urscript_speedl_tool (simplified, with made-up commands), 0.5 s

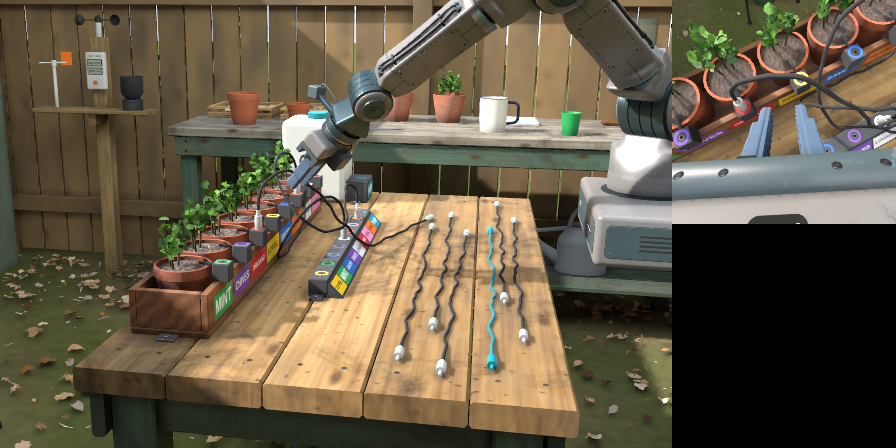R -66 294 1464, -56 73 38, 56 -1 83, 23. Base. Camera 487, 0 25 97, 100 -1 0

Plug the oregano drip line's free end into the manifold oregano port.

speedl(in_tool([-0.007, 0.158, -0.002, 0.40, -0.28, -0.50]), a=5)
rq_move(201)
set_base([0.000, 0.000, -0.002])
